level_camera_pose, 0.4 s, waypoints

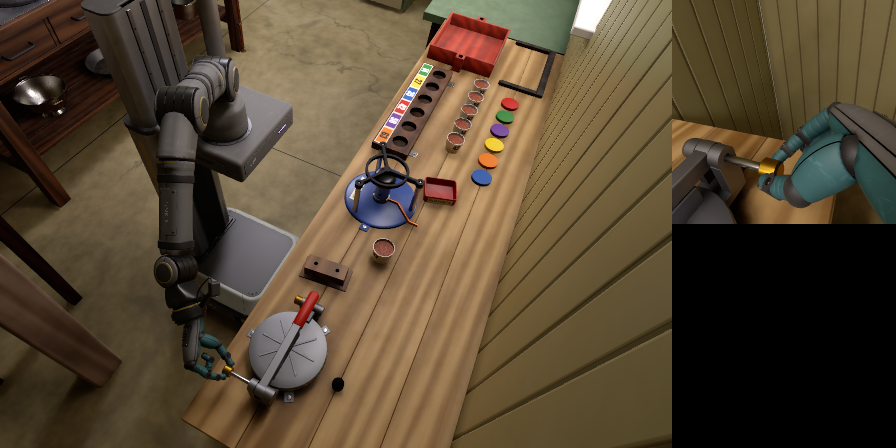R -164 836 235, 73 61 -31, -40 0 -92, 7, tips 14 25 104, 13 51 105, 6 38 52. Base. Camera 908, 5 82 58, 100 -6 0
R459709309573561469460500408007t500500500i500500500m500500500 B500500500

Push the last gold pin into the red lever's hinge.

R464709306571563468459500409000t504531485i506470484
